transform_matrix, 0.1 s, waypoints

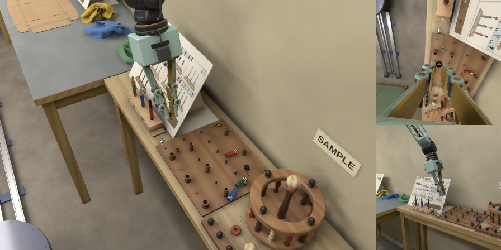R 770 -217 184, 0 -32 -95, 100 0 0, 15. Camera 453 -895 869, 35 61 -71, 87 -49 0
matrix: 0.005 1.000 0.003 0.770 0.949 -0.004 -0.317 -0.217 -0.317 0.005 -0.949 0.184; gripper: 0.015

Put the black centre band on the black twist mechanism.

matrix: 0.143 0.988 -0.055 0.768 0.938 -0.153 -0.312 -0.151 -0.317 -0.007 -0.948 0.177; gripper: 0.000
